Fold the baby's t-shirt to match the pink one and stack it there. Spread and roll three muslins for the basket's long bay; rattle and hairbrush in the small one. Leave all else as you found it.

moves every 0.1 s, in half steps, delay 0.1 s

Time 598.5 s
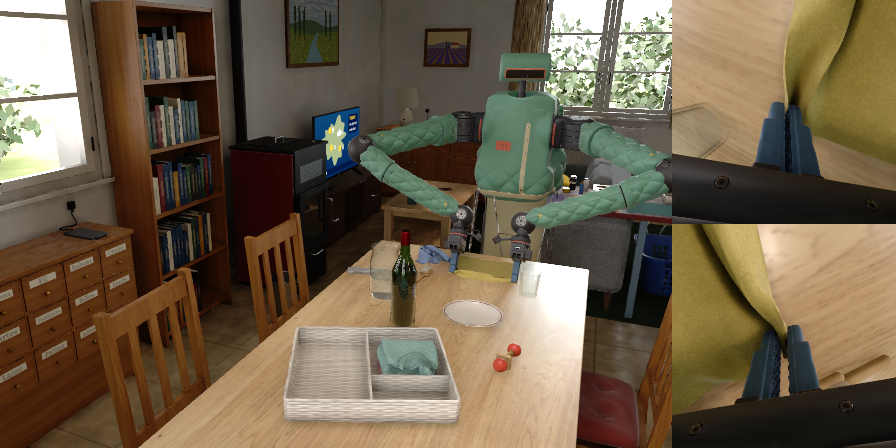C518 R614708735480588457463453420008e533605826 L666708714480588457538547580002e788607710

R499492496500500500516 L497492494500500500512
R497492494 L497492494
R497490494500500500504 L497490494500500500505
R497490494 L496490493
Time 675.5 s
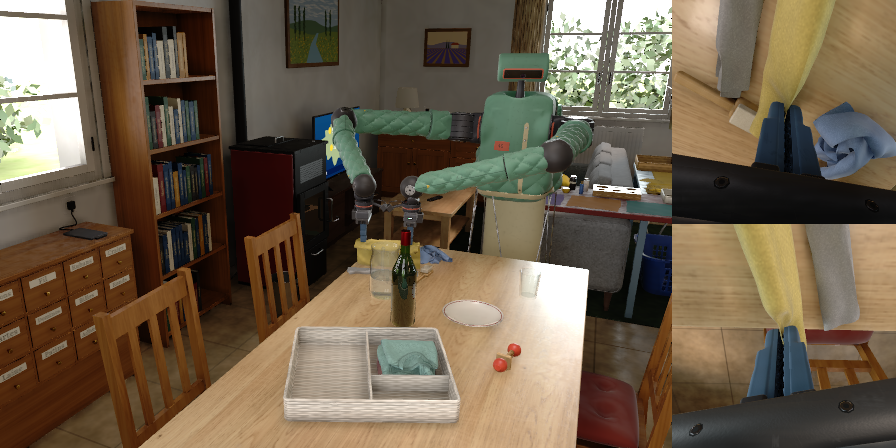C518 R532684757500600500483500402003e516581874 L575684749500600500518500598003e695593723

hold
hold
hold
hold
R504520516 L506520517
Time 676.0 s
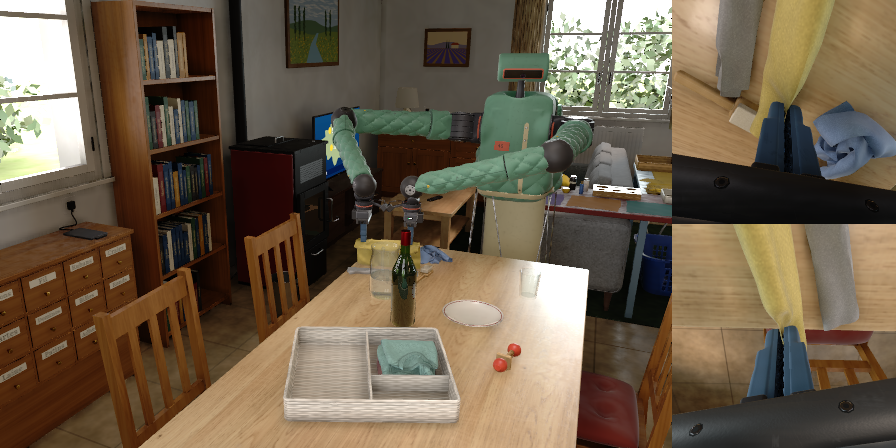C518 R532684757500600500483500401003e516581874 L575684750500600500518500598003e695593723

R507544533e499522501 L508544534e477530514
R510558550e497522511 L510558550e476538516
R513556558 L511554557
R513548561504500499500e496540524 L514548559504500499500
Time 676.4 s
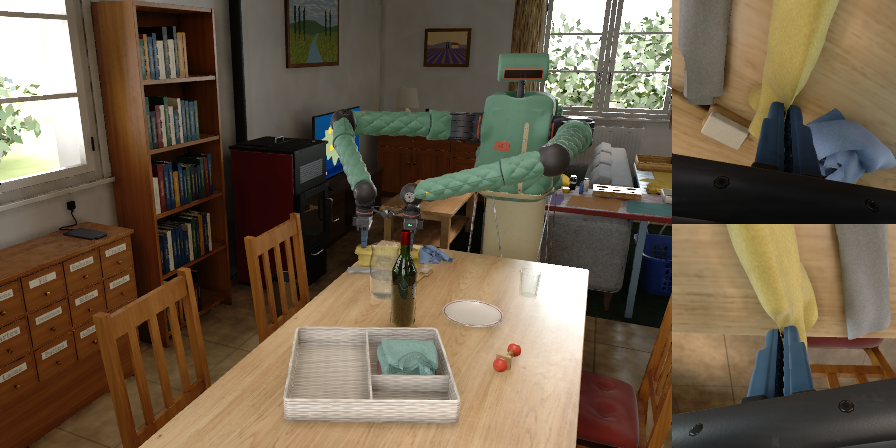C518 R533694765500600500483500401003e516583877 L577694757500600500518500598003e693596724

R513536555511500497500e497542511 L513536555510500499500
R510522538517500497500 L508522537517500497500
R507506518520500497500 L506508517520500497500
R504500507521500496500 L506502506523500497500
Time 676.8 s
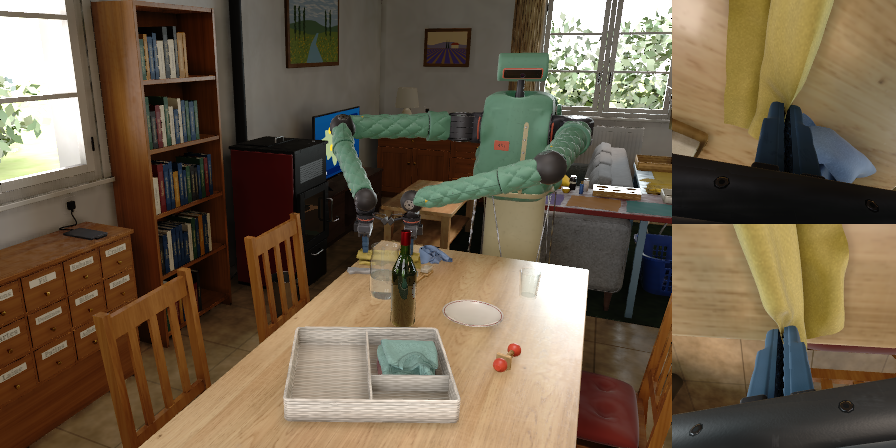C518 R535701774501600507483507402003e515589882 L578701766502600507518493598003e692604725

R503498506523500497500 L504498507523500497500
R501496499524500496500 L503496500524500496500
R500494492527500496500 L500496492527500496500
R500496486527500496500 L499496484527500496500
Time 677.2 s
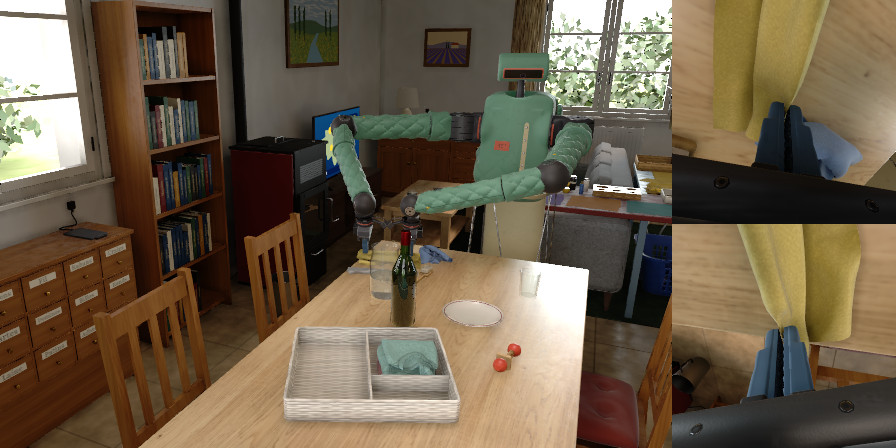C518 R534702774505596526483526405003e516589874 L579702767505596526517474595003e695612725

R500496483527500496500 L500498483527500496500e493544513
R499496482527500496500e521508414 L500498483525500494500
R499498482525500497495e523512415 L500500483524500496500
R499498482523500497500e524516417 L499500482523500497500
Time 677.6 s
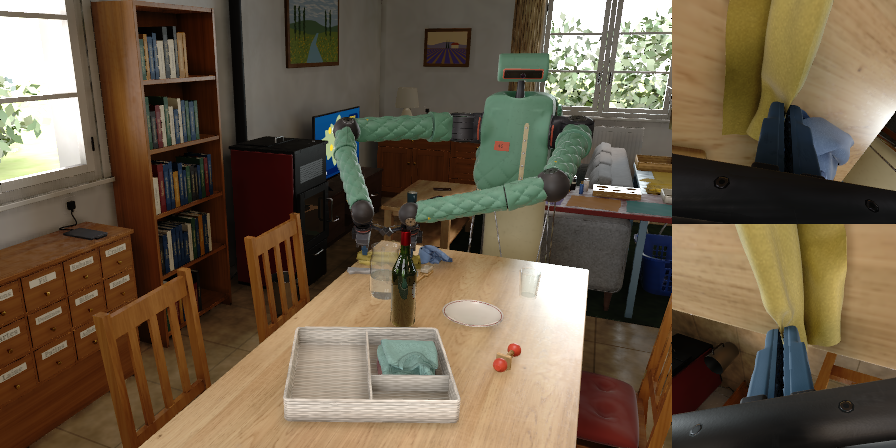C518 R534702771508589544485545412003e519590859 L578702763508589544516455588003e696619726

R500500483520500497500 L499500482520498497500
R501498490513500499500 L500500492513500499500
hold
L503496503500500500500
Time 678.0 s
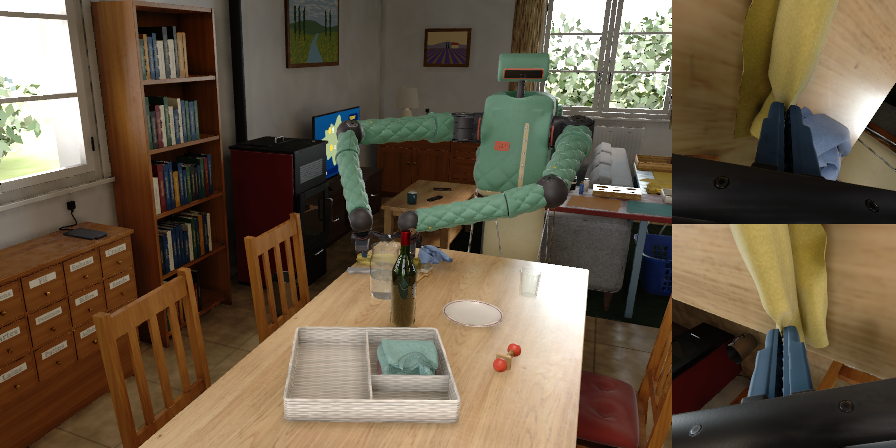C518 R534702767510583555485556418002e522591848 L577703760510583555515444582003e696625727

R501496501
hold
hold
hold
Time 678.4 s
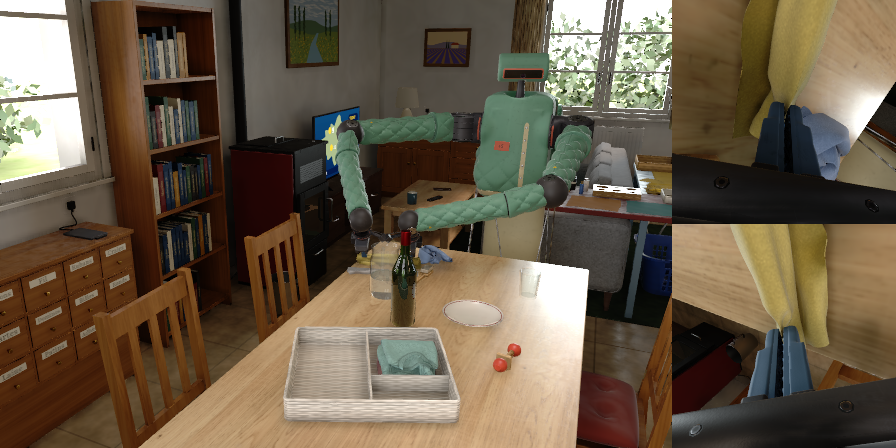C518 R533702767510583555486556418002e522591847 L577702760510583555515444582003e696625727

hold
hold
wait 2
R500496503
hold
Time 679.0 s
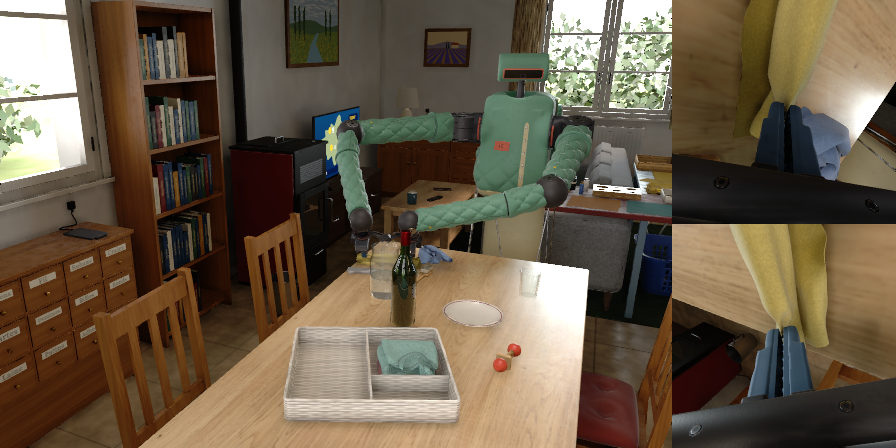C518 R533702767510583555486556418002e522591847 L577702760510583555515444582003e696625727

hold
hold
hold
R501502490508500500500 L500502489507500499500
R500508477514500497500 L497508477514500497500
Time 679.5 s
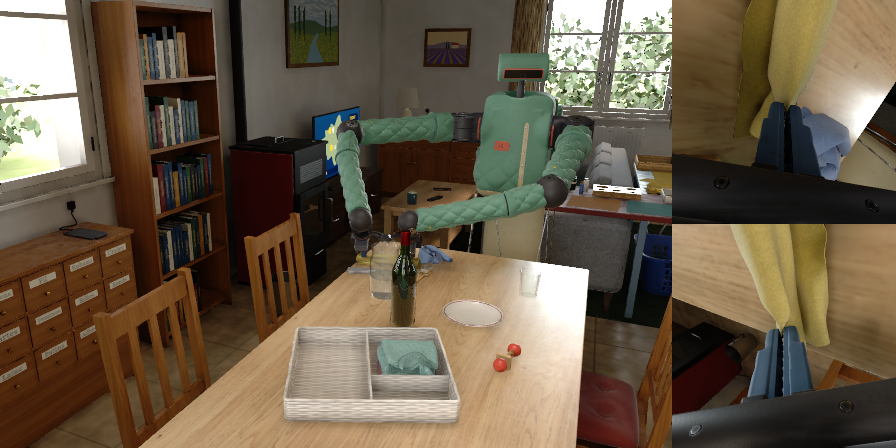C518 R533702768510583555486556418002e522591848 L577703760510583555515444582003e696625727

R499514470514500497500 L497514472514500497500
R496514476 L499516476507500499500
R499512484 L500514486500500500500
R501508490496500501500 L501508493496500501500
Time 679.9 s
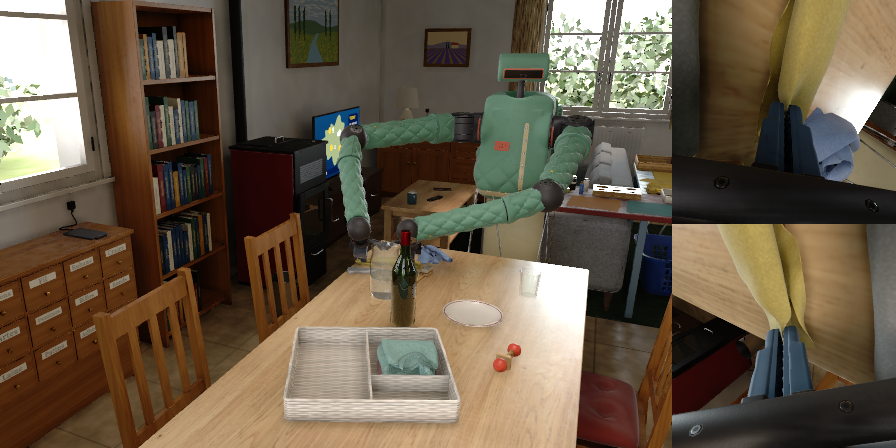C518 R532705763511578562487563423002e526595838 L576705755511578562514437577003e693630730

L503502494
hold
hold
hold
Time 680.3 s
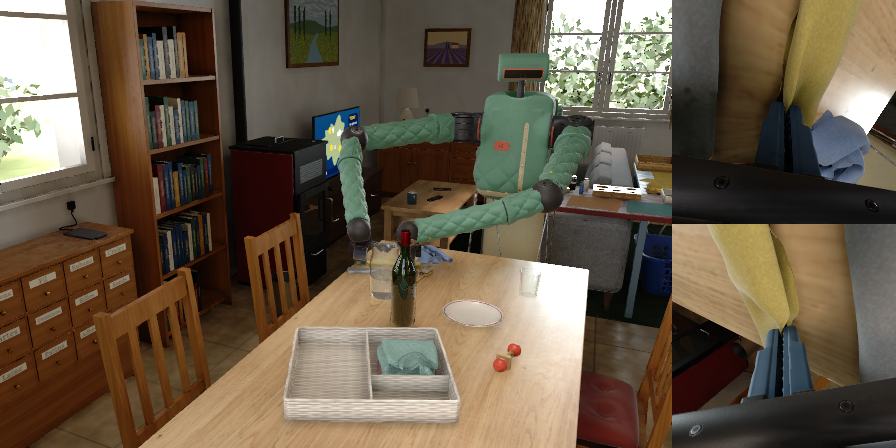C518 R532707761511579560486561422002e527596837 L576707753511579560514439578003e693631731

hold
hold
R501494504499500501510 L501494504500500500510
R503494506499500501512 L503492506499500501511
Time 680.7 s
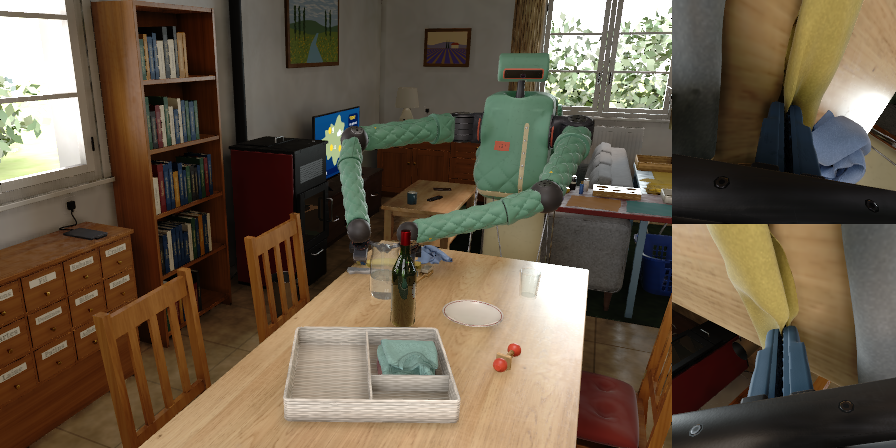C518 R532707761511579560486561422002e527596837 L576708753511579560514439578003e693631731

R503492506 L504492507497500500500
R503492503497500500504 L504494504496500501507
R503492497493500501500 L501494499493500501500
R501492493489500503500e503502494 L500492492489500503500
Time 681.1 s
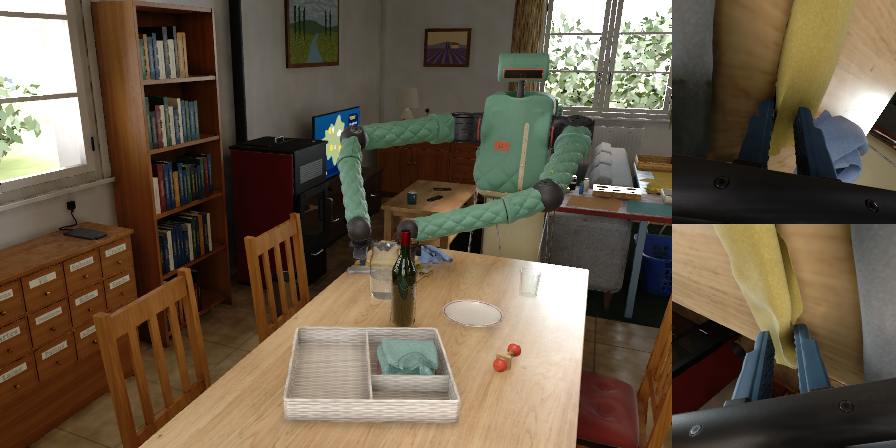C518 R532707761511580560486561422019e526596838 L576707754511580559514440578019e694630730

R500488492483500503500e499496501 L501488493484500504500e486478500
R500486494480500503504 L503488494482500504504
R501486499482500504500 L501486496480500503500
R503486500482500504503 L501486499480500503500
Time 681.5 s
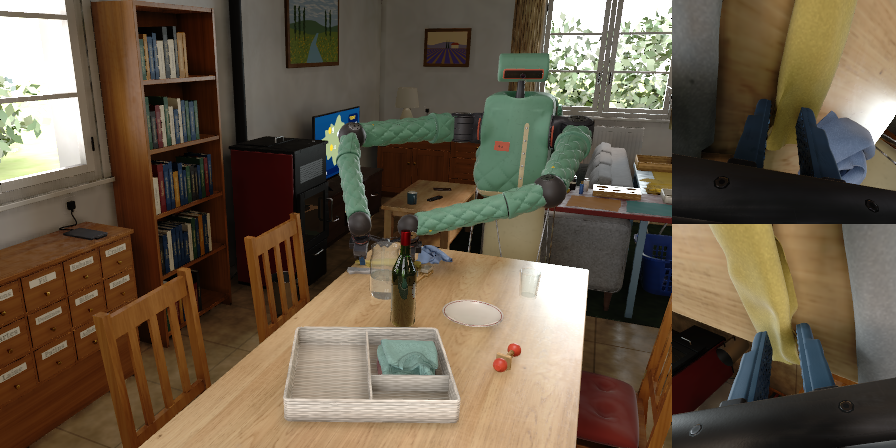C518 R532706760509585552485552416023e524593843 L576706752509585552515447584023e695624728

R501480501476500504500 L503480500476500504500
R501474504470500504500 L504476504472500506505
R503470508469500506500 L504470507469500506500
R504470507469500506500e486492554 L504470507469500506500
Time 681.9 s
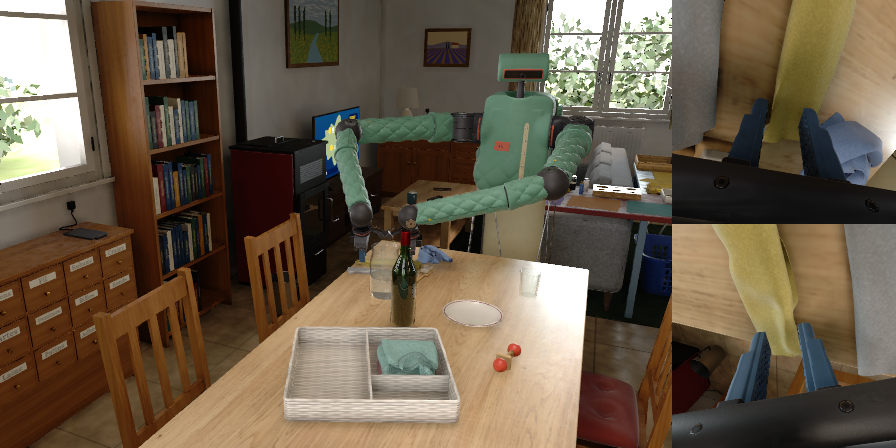C518 R532703760506593537484538409026e520590854 L576703752507593537516462591028e696616725

R504480504480500503500e493496524 L503480506482500504500e482472504
R503492503494500500503
R503498497500500500500 L501498499500500500500
R501498499
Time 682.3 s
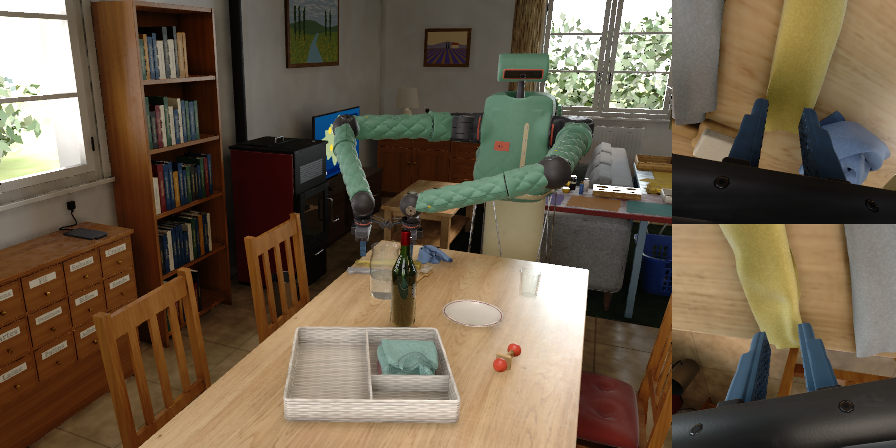C518 R532698761504598520483520404026e518587863 L576698753503598520517479596028e695608724

hold
hold
hold
hold
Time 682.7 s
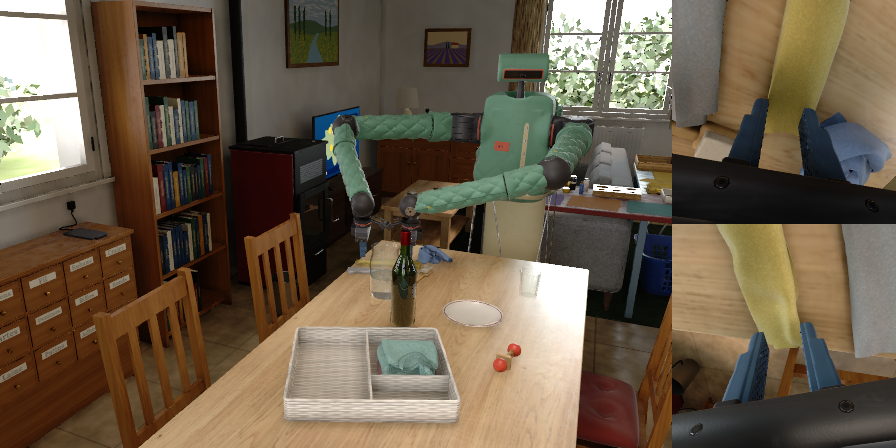C518 R532698761504598520483521404029e518587863 L576699753503598521517479596028e695608724

L503496500
hold
hold
R504496501
